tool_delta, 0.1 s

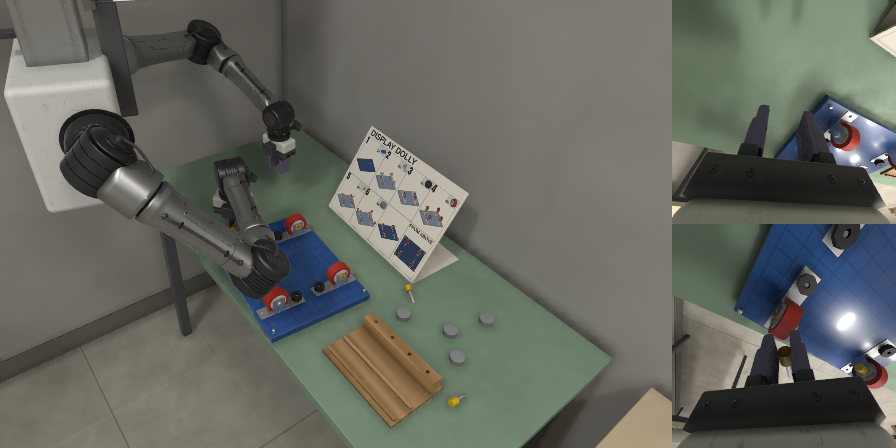R -225 920 1099, 1 100 2, 98 0 -21, 17. L -128 903 1379, 0 100 0, 76 0 -65, 36. Base. Camera 1052, 4 63 77, 100 -6 0

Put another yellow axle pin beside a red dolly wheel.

R531469504502501455498 L500500500 B500500500
